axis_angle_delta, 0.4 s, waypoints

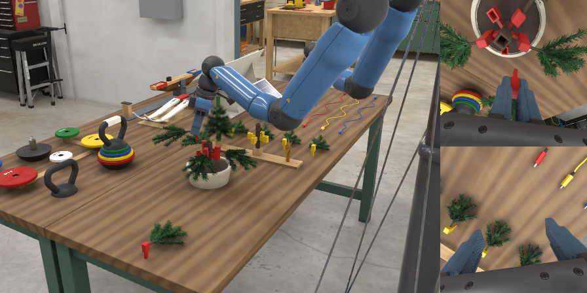R 496 -496 160, 13 0 -99, -67 -74 -9, 94. L 631 107 205, 25 15 -96, -53 85 -1, 13. Base. Camera -234 1297 763, 50 -77 -39, -84 -54 -1

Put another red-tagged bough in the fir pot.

right position: 0.0 0.1 0.1
left position: 1.1 -2.3 -3.5; rotation: 0.27 -0.30 0.91 7.1; gripper: 0.0
base: 0.0 0.0 0.0
